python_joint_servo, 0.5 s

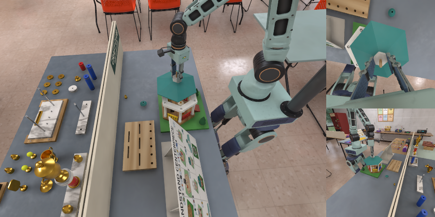R joints 20 11 -2 122 0 47 -47, 382 -147 1021, 0 -1 -100, 42 -91 1, 37. Torso joints 391. Base. Camera 522 497 1659, -6 -57 -82, -99 13 -2
arm.servo_j([0.352, 0.185, -0.037, 2.133, -0.007, 0.819, -0.820])
arm.gripper.move(0.037)
torso.move(0.391)
base.move(0.000, 0.000, 0.000)

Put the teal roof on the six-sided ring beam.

arm.servo_j([0.286, 0.156, 0.007, 2.223, -0.005, 0.766, -0.746])
arm.gripper.move(0.027)
